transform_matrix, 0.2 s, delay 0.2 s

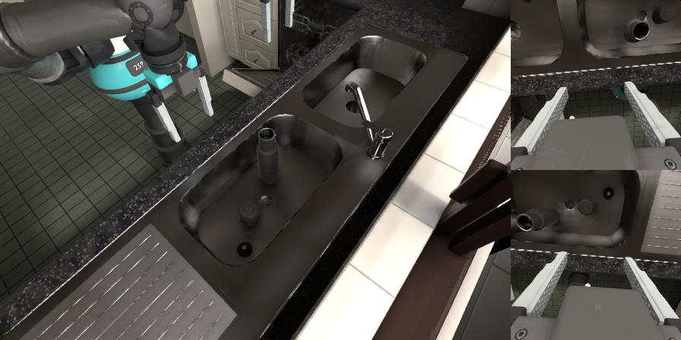R 455 -82 495, 0 0 -100, 0 -100 0, 80. L 383 286 500, 0 0 -100, 0 -100 0, 80. Camera 824 -257 880, -41 37 -83, 74 67 -7
right matrix: 1.000 0.000 0.000 0.455 0.000 -1.000 0.000 -0.082 0.000 0.000 -1.000 0.495; gripper: 0.080
left matrix: 1.000 0.001 0.000 0.383 0.001 -1.000 0.000 0.286 0.000 0.000 -1.000 0.500; gripper: 0.080

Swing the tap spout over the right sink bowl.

right matrix: 1.000 0.000 0.000 0.455 0.000 -1.000 0.000 -0.082 0.000 0.000 -1.000 0.486
left matrix: 1.000 0.001 0.000 0.383 0.001 -1.000 0.000 0.286 0.000 0.000 -1.000 0.491
